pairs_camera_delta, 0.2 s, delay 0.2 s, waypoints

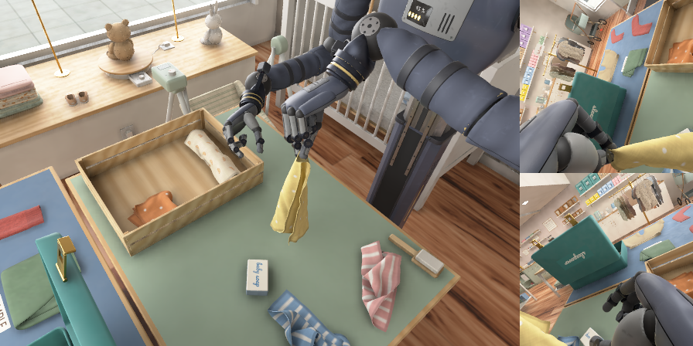R -25 -54 871, 36 86 -35, -90 24 -35, 21, tips 15 22 124, 15 72 126, 7 44 74, -10 40 66, -21 39 60. L 72 -40 649, -3 92 38, 99 -4 17, 0, tips 9 -42 124, 18 -48 125, 6 -45 63, -10 -43 56, -22 -42 51. Base. Camera 1604, 3 -69 -72

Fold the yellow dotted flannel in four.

R: position x=+0 y=+0 z=+0 grip=+1 thumb thumb_x=+0 thumb_y=+0 thumb_z=+0 index index_x=+0 index_y=+0 index_z=+0 middle middle_x=+0 middle_y=+0 middle_z=-1 ring ring_x=+0 ring_y=+0 ring_z=-1 little little_x=+0 little_y=+0 little_z=+0 | L: position x=+0 y=+0 z=-1 rotation rx=+0.7 ry=+0.1 rz=+0.0 grip=+1 thumb thumb_x=+8 thumb_y=-22 thumb_z=-9 index index_x=+3 index_y=+20 index_z=-10 middle middle_x=+0 middle_y=+0 middle_z=+0 ring ring_x=+0 ring_y=+0 ring_z=+0 little little_x=+1 little_y=+0 little_z=+1 | base forward=+0 left=+0 turn_left=+0.1
